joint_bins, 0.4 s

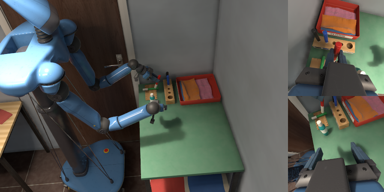R joints -6 20 89 43 -92 -64, 581 -9 928, 13 70 -71, 98 -19 0, 94. L joints 8 4 113 6 -73 -8, 595 265 932, 70 -1 -71, -1 -100 0, 17. Torso joints 677. Base. Camera 582 -1230 2217, -5 72 -69, 99 -4 -11

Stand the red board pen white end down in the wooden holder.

128 128 128 128 128 128 254 131 121 119 136 174 121 32 128 128 128 128
